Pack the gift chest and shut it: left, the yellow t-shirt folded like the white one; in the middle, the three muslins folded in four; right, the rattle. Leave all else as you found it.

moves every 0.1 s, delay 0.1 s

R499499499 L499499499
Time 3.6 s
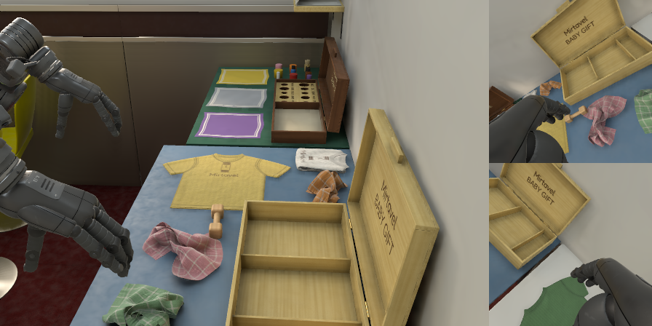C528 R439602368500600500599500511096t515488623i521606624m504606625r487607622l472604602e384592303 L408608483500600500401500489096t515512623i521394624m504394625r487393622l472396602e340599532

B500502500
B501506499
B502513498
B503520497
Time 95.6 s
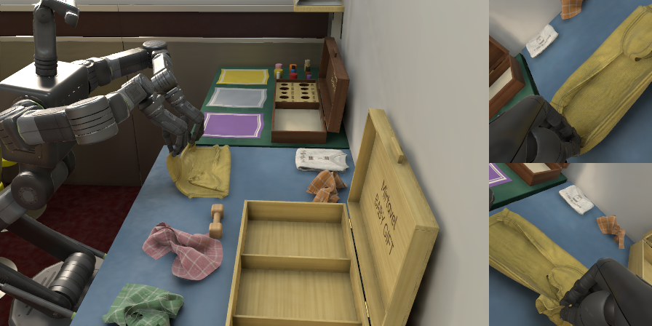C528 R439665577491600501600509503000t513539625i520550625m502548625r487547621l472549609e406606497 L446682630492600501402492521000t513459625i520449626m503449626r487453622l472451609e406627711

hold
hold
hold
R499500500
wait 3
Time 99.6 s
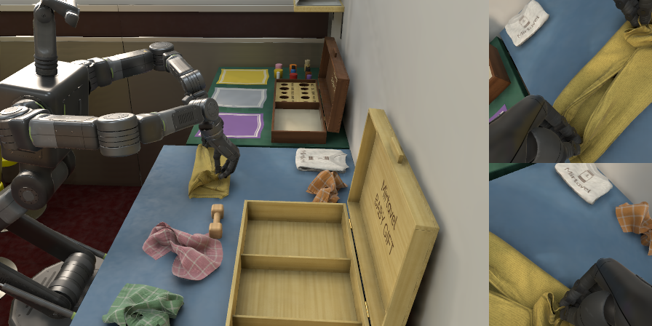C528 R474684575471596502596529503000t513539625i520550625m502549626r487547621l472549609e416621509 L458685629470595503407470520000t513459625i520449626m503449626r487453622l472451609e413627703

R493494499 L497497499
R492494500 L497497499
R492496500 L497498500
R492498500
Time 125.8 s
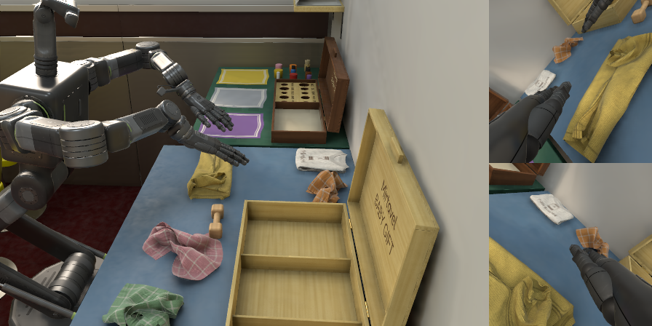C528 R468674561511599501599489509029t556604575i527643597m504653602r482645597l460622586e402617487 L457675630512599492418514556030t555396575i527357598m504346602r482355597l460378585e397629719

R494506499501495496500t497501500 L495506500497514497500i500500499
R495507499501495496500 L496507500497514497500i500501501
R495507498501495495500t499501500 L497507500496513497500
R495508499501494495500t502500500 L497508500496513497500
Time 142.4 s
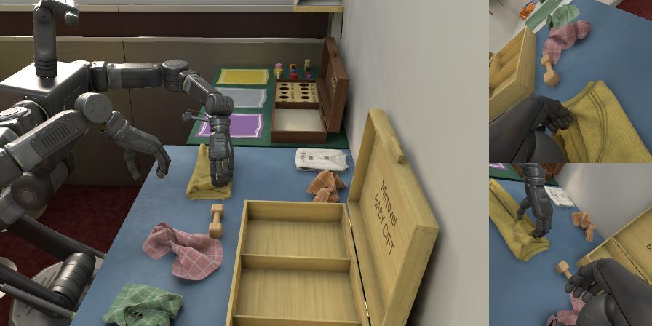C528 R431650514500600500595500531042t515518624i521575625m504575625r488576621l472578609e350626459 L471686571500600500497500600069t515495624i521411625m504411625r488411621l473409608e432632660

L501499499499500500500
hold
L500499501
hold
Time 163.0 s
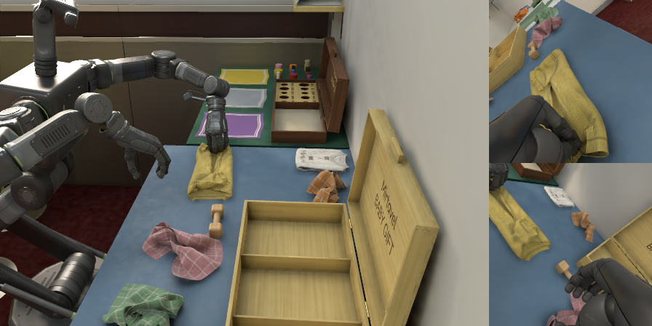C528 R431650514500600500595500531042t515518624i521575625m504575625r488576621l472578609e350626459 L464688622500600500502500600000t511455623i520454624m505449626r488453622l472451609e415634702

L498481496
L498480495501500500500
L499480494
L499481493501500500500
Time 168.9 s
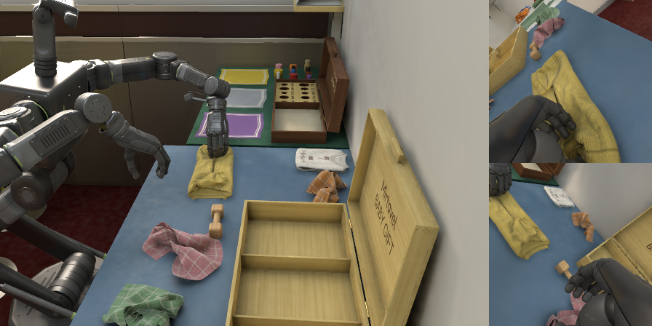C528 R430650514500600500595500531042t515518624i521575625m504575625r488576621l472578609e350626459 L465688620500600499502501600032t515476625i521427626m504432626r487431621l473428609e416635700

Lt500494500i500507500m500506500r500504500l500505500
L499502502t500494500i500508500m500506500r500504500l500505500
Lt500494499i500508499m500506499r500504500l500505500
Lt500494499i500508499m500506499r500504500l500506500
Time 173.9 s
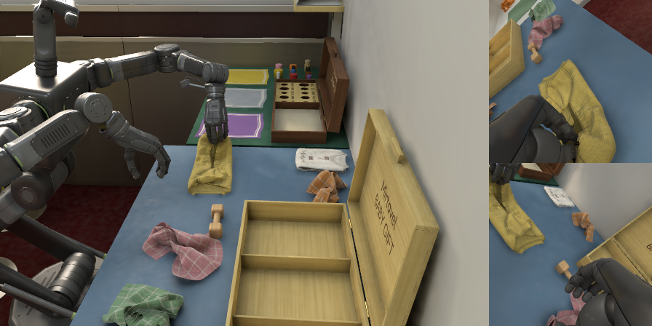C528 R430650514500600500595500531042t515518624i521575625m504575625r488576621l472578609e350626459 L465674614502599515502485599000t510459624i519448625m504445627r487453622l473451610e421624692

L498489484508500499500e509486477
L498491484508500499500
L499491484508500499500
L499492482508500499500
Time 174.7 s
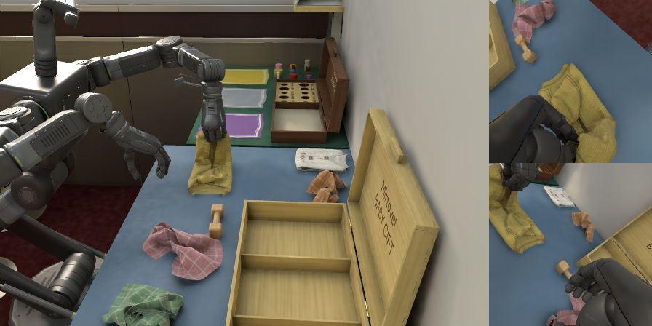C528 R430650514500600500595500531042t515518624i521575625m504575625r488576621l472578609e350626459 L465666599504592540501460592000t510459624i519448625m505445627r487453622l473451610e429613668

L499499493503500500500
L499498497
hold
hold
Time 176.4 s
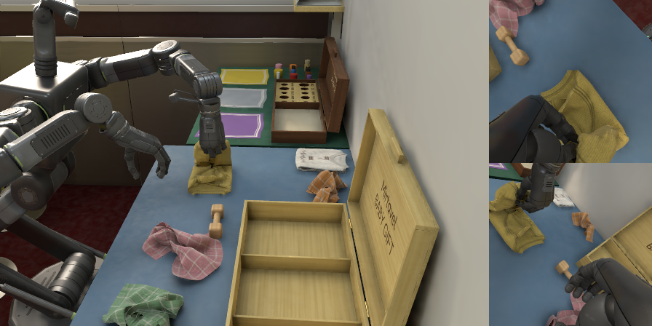C528 R430650514500600500595500531042t515518624i521575625m504575625r488576621l472578609e350626459 L465670583505581558500442581000t510459624i519448625m505445627r487453622l473451610e430612644

L498511488506500499500
L498513489506500499500e498516476
L499514489506500499500e498521475
L499514491505500499500e498519477
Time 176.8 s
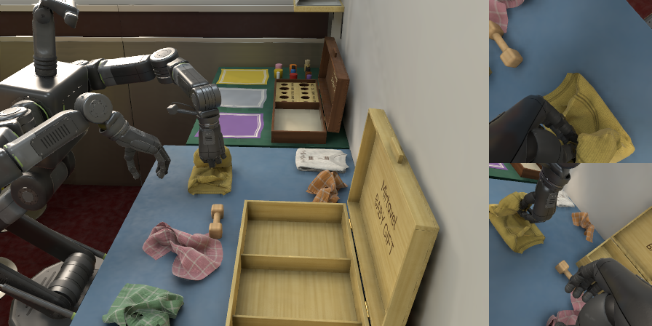C528 R430650514500600500595500531042t515518624i521575625m504575625r488576621l472578609e350626459 L465675578506576565499435576000t510459624i519448625m505445627r487453622l473451610e429615634

L498512493504500499500e497513482
L499508496503500499500e497510487
L499506498503501500500e497509488
Le498507493
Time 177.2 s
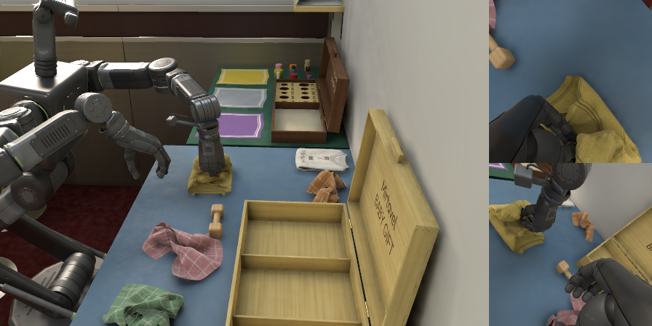C528 R430650514500600500595500531042t515518624i521575625m504575625r488576621l472578609e350626459 L465680575506571570499430571000t510459624i519448625m505445627r487453622l473451610e428623626

L499500500500500500500
hold
L499499502
hold
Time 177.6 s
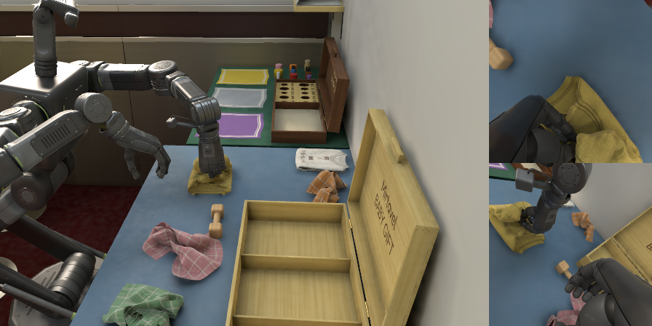C528 R430650514500600500595500531042t515518624i521575625m504575625r488576621l472578609e350626459 L465680575506571570499430571000t510459624i519448625m505445627r487453622l473451610e428623626

hold
L499499500
L499499498
L499499496e498506490
L499498494501500500500e495508489
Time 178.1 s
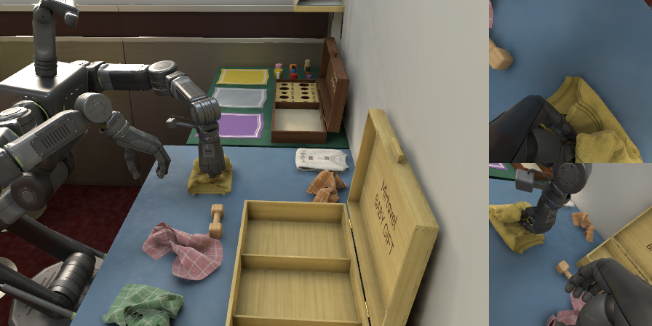C528 R430650514500600500595500531042t515518624i521575625m504575625r488576621l472578609e350626459 L465680575506571570499430571000t510459624i519448625m505445627r487453622l473451610e428623625

L498498493
L498498492501500499500
L498499492501500499500
L498498493
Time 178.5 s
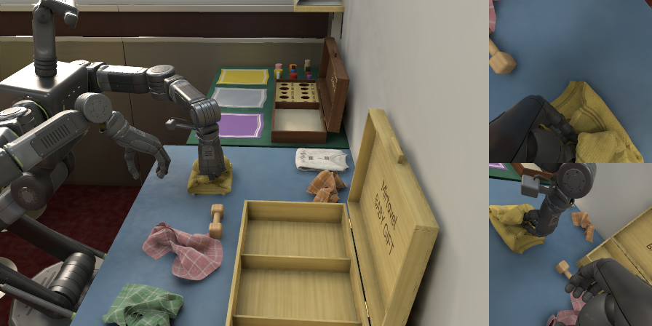C528 R430650514500600500595500531042t515518624i521575625m504575625r488576621l472578609e350626459 L465680571506570571499429570000t510459624i519448625m505445627r487453622l473451610e425626619

L499498496
L499498498
hold
hold
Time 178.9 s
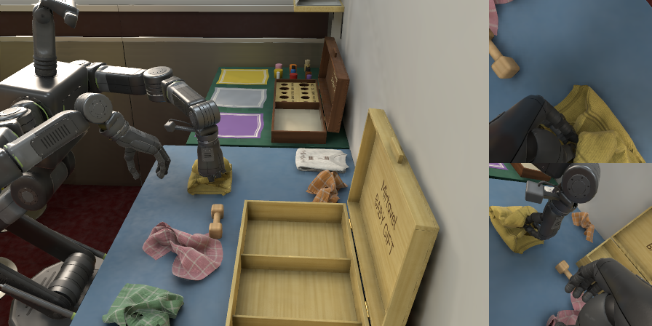C528 R430650514500600500595500531042t515518624i521575625m504575625r488576621l472578609e350626459 L465680569506570571499429570000t510459624i519448625m505445627r487453622l473451610e425626617

L499499501
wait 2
L499498500t509467484
L499497499501500500500t507477490i501509496m500507496r500496500l499496500
L499497498t506497498i502495500m499497498r500487501l498489501
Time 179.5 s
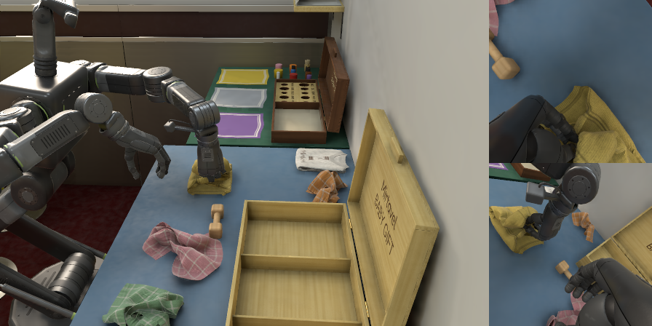C528 R430650514500600500595500531042t515518624i521575625m504575625r488576621l472578609e350626459 L465680569506570571499429570000t510459624i519448625m505445627r487453622l473451610e424626617

L499497499t505511500i502486501m500489499r500484500l499484500
L498497499t505514500i501487500m500490499r501490500l500486500
L498496499t502514501i500490500m500492500r500493499l501493499
L499497498t500506501i500497500m500498500r500496500l501496499
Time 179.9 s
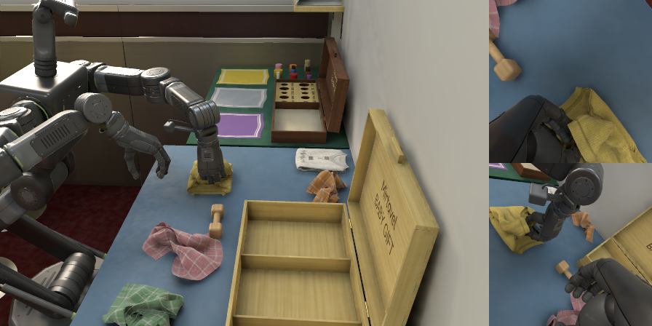C528 R430650514500600500595500531042t515518624i521575625m504575625r488576621l472578609e350626459 L465679567506569572499428569016t515467624i521437626m504436625r488438622l471436610e423626614

L499497498t500501500
Li500501500
Lt500499500
hold
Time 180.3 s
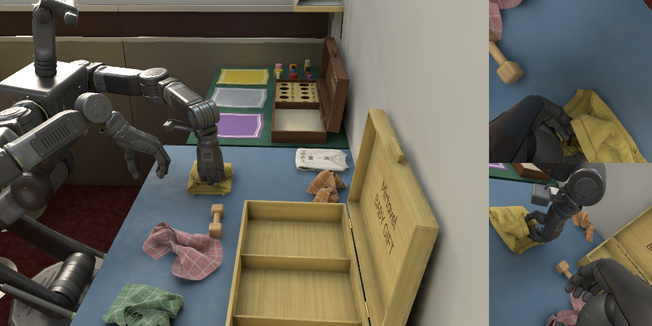C528 R430650514500600500595500531042t515518624i521575625m504575625r488576621l472578609e350626459 L465678566506569572499428569024t515472624i521434626m504434625r488434622l472432609e422625613

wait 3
L499496499498500501500
L499493496497500501500
L498490493495500501500
L498487491493500500500
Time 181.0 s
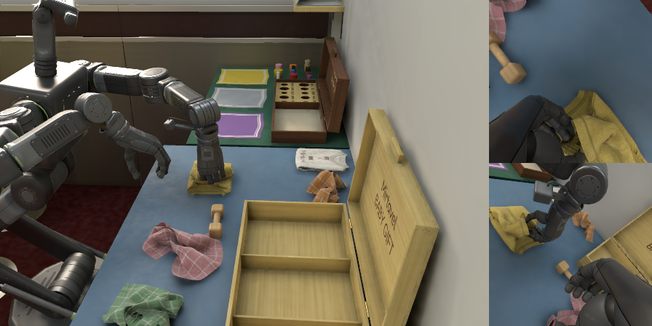C528 R430650514500600500595500531042t515518624i521575625m504575625r488576621l472578609e350626459 L465677565506571570499430571023t515472624i521434626m504434625r488434622l472432609e422625612

L499483492490500501500
L499481495488500501500
L499480499487500501500
L499480502487500501500
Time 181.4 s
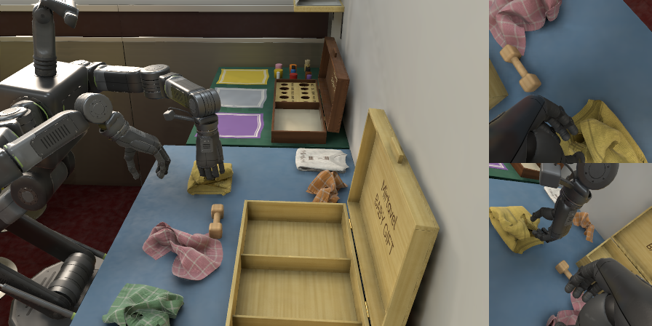C528 R430650514500600500595500531042t515518624i521575625m504575625r488576621l472578609e350626459 L465670561505581559500441581023t515472624i521434626m504434625r488434622l472432609e425621619

L499480504486500502500
L499481505485500502500e510495530
L499481506485500502500e508493531
L499481507485500501500e507492532
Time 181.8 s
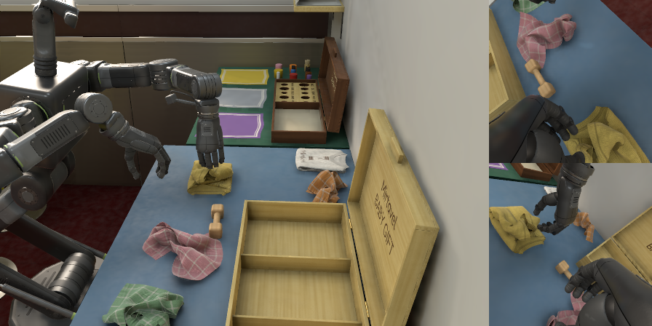C528 R430650514500600500595500531042t515518624i521575625m504575625r488576621l472578609e350626459 L465663561503591541501459591023t515472624i521434626m504434625r488434622l472432609e429619632

L500484507487500501500e505497527
L500487507489499502500e503501524
L499490505491500502500
L499493504494500501500
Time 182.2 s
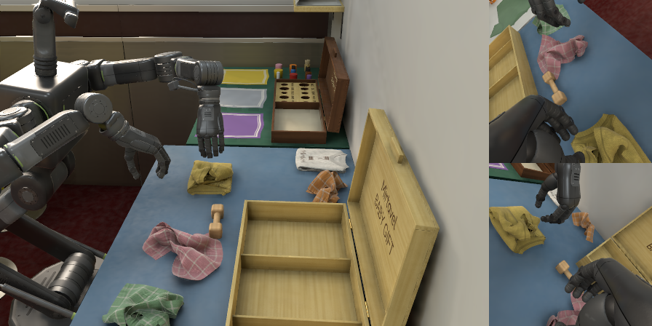C528 R430650514500600500595500531042t515518624i521575625m504575625r488576621l472578609e350626459 L465658563502597525502475597023t515472624i521434626m504434625r488434622l472432609e431618641

L499496503497500500500
hold
hold
L499499503499498500500t500497500i500503500m500503500r500503500l500502500
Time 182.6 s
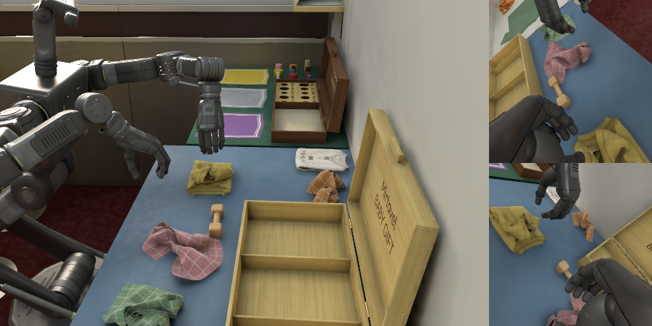C528 R430650514500600500595500531042t515518624i521575625m504575625r488576621l472578609e350626459 L465656564501598520502480598023t515472624i521434626m504434625r488434622l472432609e431619644

L500499505498496500500t500495500i500506500m500505500r500505500l500505500
L501499508498494499500t500495500m500505500r500505500
L501499510497491499500t500495500i500505500m500505500r500504500l500505500
L501500512496488499500t500492498i500505499m500502499
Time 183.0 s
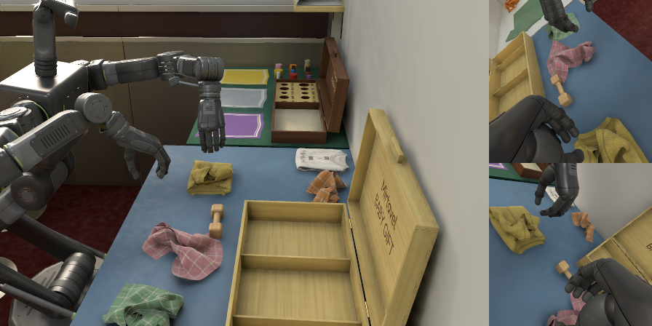C528 R430650514500600500595500531042t515518624i521575625m504575625r488576621l472578609e350626459 L465656565501598517495483598013t515467625i521439626m504439625r488439622l472437609e431619649

L502501514495487499500t500499500i500502500m500502500l500501500
L502501514495486499500t500501500
L502502514496485499500i500499500
L501502513496485499500
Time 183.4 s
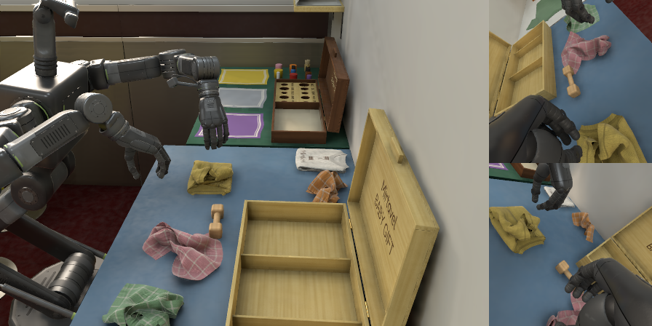C528 R430650514500600500595500531042t515518624i521575625m504575625r488576621l472578609e350626459 L466657570499599511475490596008t515465624i521442626m504442625r488441622l472439609e431621660

L501503513496486499500
L501503513496486499500
L501504512497486499500e497497516
L501504512497486499500
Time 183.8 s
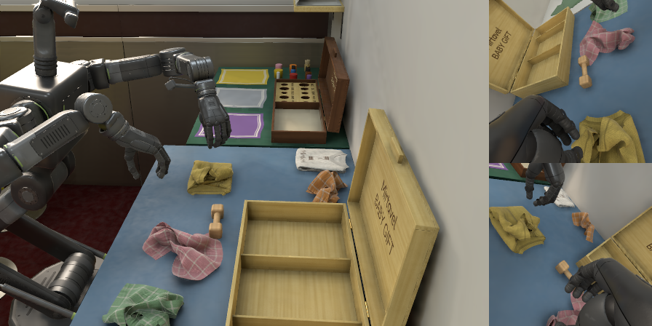C528 R430650514500600500595500531042t515518624i521575625m504575625r488576621l472578609e350626459 L467659575499600505455495589009t515465624i521442625m504442625r488441622l472439609e430621668

L501504512497486499500
L501504512498485500500
L501505510498485500500
L501505510499485499500
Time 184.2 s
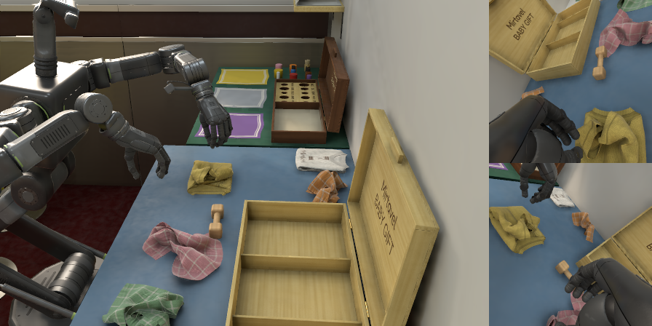C528 R430650514500600500595500531042t515518624i521575625m504575625r488576621l472578609e350626459 L468661579499600502440498580009t515465624i521442625m504442625r488441622l472439609e429621672

L501506510499486499500
L501505510499485499500
L501506510499484500500
L500507510500483500500e499497501
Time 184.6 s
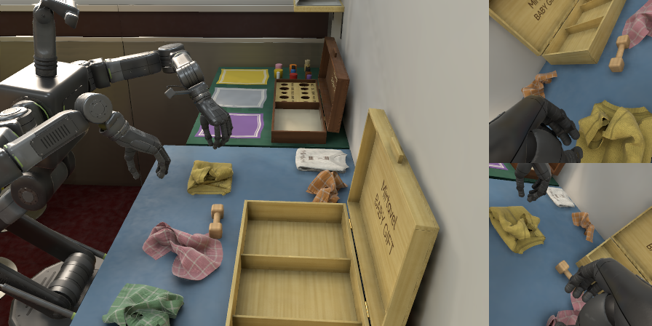C528 R430650514500600500595500531042t515518624i521575625m504575625r488576621l472578609e350626459 L469664583500600500422500563009t515465624i521442625m504442625r488441622l472439609e428621675

L501508511500482500500e500497498
L501509510500482500500e501499496
L500511510500481500500e502502495
L500512509500482500500e502502495
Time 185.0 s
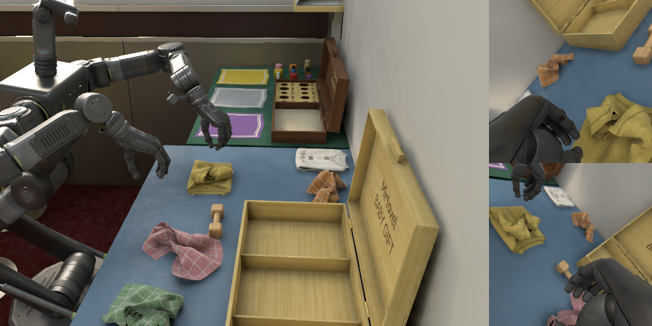C528 R430650514500600500595500531042t515518624i521575625m504575625r488576621l472578609e350626459 L469668587500600500408500540009t515465624i521442625m504442625r488441622l472439609e428620675

L500513508500485500500
L500515506500489500500
L499516504500492500500
L499517502
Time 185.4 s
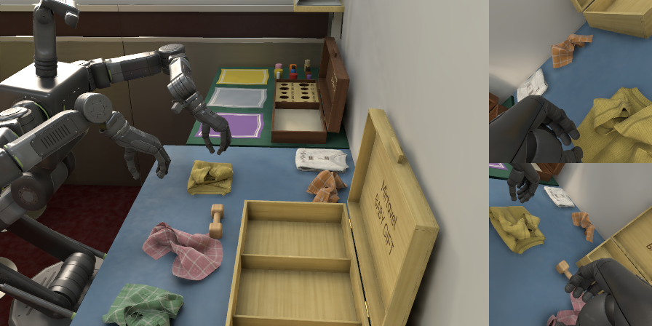C528 R430650514500600500595500531042t515518624i521575625m504575625r488576621l472578609e350626459 L470674590500600499402500521009t515465624i521442625m504442625r488441622l472439609e429623673

L499516500
L499513500
L500509500
L499505500
